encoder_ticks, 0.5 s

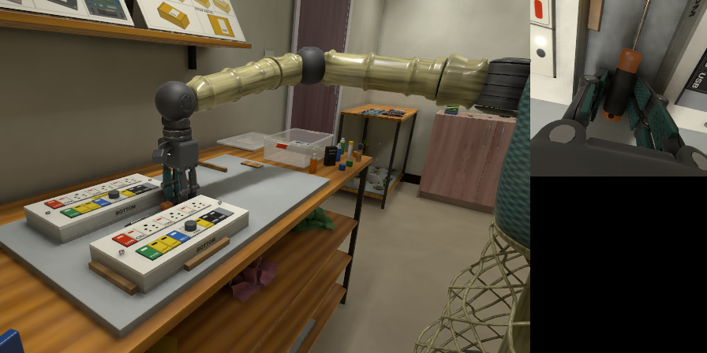R joints 95 48 75 85 95 80 -5, 844 -344 817, -1 0 -100, 65 -76 0, 39. Torso joints 564. Base. Camera 841 389 1138, -26 -91 -34, -97 25 5
3132,2599,2900,3014,3124,2955,1991,39,564,0,0,2048

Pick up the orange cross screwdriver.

3133,2599,2900,3013,3125,2956,1991,0,564,0,0,2048
